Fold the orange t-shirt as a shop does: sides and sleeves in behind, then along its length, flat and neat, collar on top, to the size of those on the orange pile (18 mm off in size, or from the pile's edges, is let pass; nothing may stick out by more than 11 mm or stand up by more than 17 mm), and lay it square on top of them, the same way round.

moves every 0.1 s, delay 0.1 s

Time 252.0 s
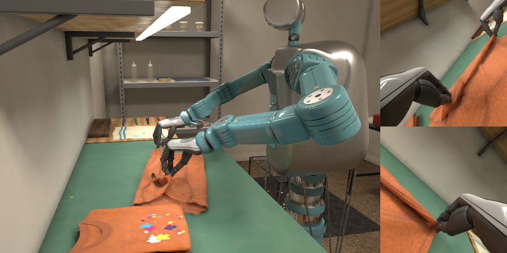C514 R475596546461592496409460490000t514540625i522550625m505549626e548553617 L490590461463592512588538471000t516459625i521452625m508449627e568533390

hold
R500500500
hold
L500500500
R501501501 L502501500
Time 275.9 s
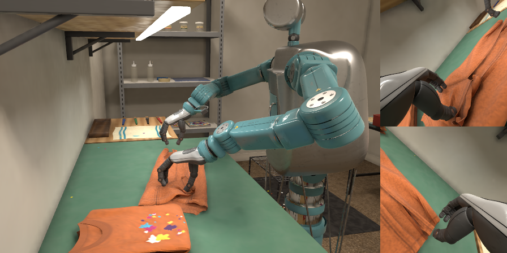C514 R488593547491600499401491489030t515524624i521569625m504569625e545546618 L494598455474596507593527475049t515485625i521421625m504421625e570534390

L503500492
L503500493
L502501494t499501499
L502500494
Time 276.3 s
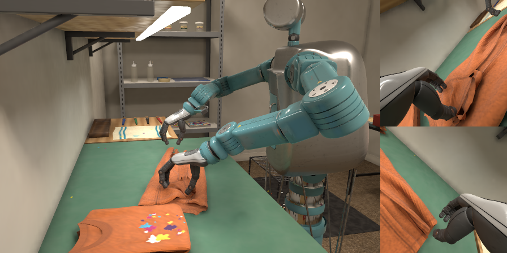C514 R488593547491600499401491489030t515524624i521569625m504569625e545546618 L495598452473596507593528475049t515485625i521421625m504421625e571529389

L501497496
L500494498
L500490499
L500488499
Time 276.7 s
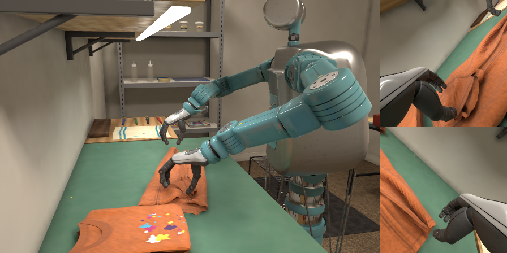C514 R488593547491600499401491489030t515524624i521569625m504569625e545546618 L495597450473596507593527475050t515486624i521421625m504421625e571525389

L500487499
L500488498t501500500
L500489498
L500491499
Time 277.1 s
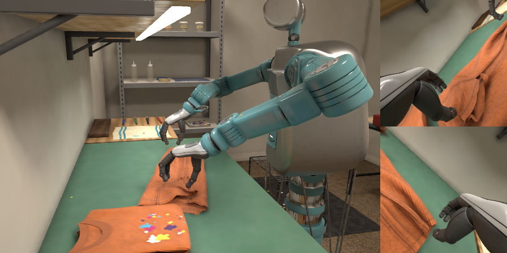C514 R488593547491600499401491489030t515524624i521569625m504569625e545546618 L495591450474596507593527475050t515486624i521421625m504421625e570519389

hold
hold
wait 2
R500498496t500494500i500506500m500506500
R500496493500499501500t500490500i500510500m500510500
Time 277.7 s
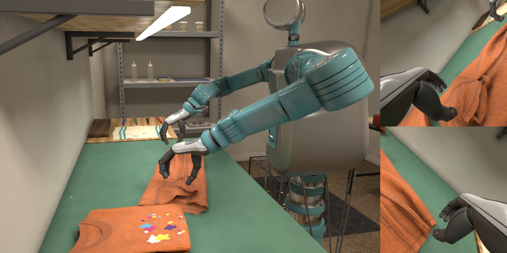C514 R488593547491600499401491489030t515524624i521569625m504569625e545546618 L495590449473596507593527475050t515486624i521421625m504421625e570516389

R499495491
R499495490500498502500
R499494487500498502500
R500494485499498502500e494497491
